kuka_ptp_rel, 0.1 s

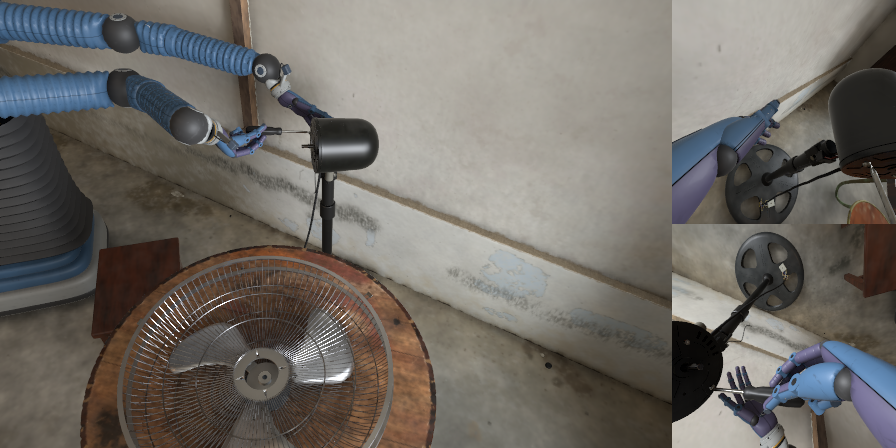R joints 94 -22 69 99 -26 -116 107, 910 -414 845, 89 45 -8, -17 16 -97, 17, tips 14 27 144, 23 56 142, 7 62 143, -9 36 58. L joints 106 -14 -92 24 108 -41 71, 1046 -357 763, -11 -87 -49, -88 -15 45, 5, tips 62 -120 84, 26 -137 132, -5 -143 138, -21 -132 135. Torso joints 125. Camera 765 -1476 1616, 23 65 -73, 96 -29 5

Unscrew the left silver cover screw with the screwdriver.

R: PTP_REL {A1 -0.83, A2 -0.17, A3 -1.80, A4 0.21, A5 -1.13, A6 0.96, A7 -1.00}
R: GRIP(1.8)
L: GRIP(5.1)
